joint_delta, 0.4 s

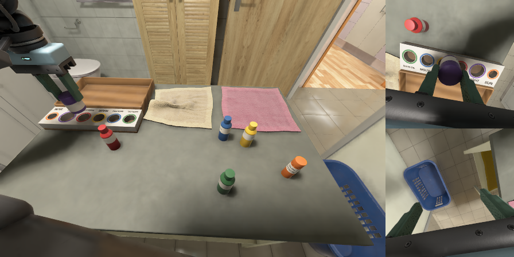R joints 28 112 22 95 114 -102 13, 420 -514 216, 0 0 -100, 0 100 0, 110. L joints 145 70 -92 104 -78 105 -136, 472 402 143, 0 -1 -100, -14 99 -1, 40. Torso joints 298. Base. Head 11 49. Camera 223 16 376, 65 13 -75, 20 -98 0

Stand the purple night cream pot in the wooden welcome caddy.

R500501500499501499499500 L488534473383445489339492 T499 B500500500 E499500
